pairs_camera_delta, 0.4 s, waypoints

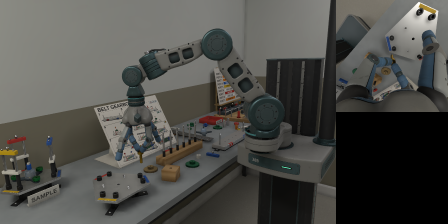R -102 130 947, 5 97 22, -79 -9 60, 3, tips 0 -12 155, 103 0 153, 0 11 155, -103 0 153. Base. Camera 492, -4 -98 -22

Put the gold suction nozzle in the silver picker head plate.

position x=-64 y=+14 z=-50 rotation rx=-0.1 ry=+2.4 rz=+1.3 grip=-3 thumb thumb_x=+0 thumb_y=+20 thumb_z=-13 index index_x=-3 index_y=+0 index_z=+2 middle middle_x=+0 middle_y=-30 middle_z=-23 ring ring_x=+3 ring_y=+0 ring_z=+2 | base forward=+0 left=+0 turn_left=+0.0
